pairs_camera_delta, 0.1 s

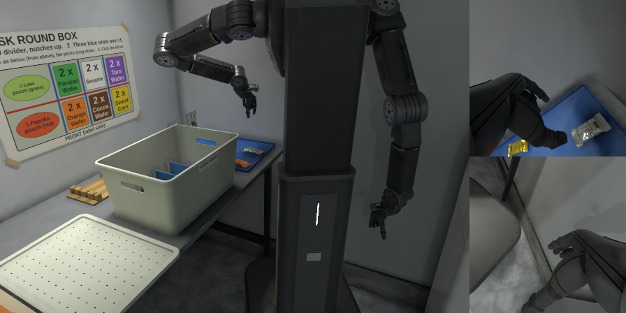R 526 274 1171, 4 98 21, -2 -21 98, 81, tips 13 -10 103, 18 89 104, 3 90 105, -11 90 102, -24 88 86. L 73 -189 1409, 5 93 37, -43 35 -83, 34, tips 13 -7 104, 13 -71 105, 5 -36 62, -8 -34 56, -17 -33 50. Base. Camera 1317, -3 -91 -41

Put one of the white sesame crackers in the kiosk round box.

R: position x=+0 y=+0 z=-1 rotation rx=+0.0 ry=+0.0 rz=-0.1 thumb thumb_x=+0 thumb_y=+0 thumb_z=+0 index index_x=+0 index_y=+0 index_z=+0 middle middle_x=+0 middle_y=+0 middle_z=+0 ring ring_x=+0 ring_y=+0 ring_z=+0 little little_x=+0 little_y=+0 little_z=+0 | L: position x=+11 y=+65 z=+33 rotation rx=+1.9 ry=+0.9 rz=+1.3 grip=-1 thumb thumb_x=+0 thumb_y=-1 thumb_z=+0 index index_x=+0 index_y=+1 index_z=+0 middle middle_x=+0 middle_y=+0 middle_z=+0 little little_x=+0 little_y=+0 little_z=+0 | base forward=+0 left=+0 turn_left=+0.0
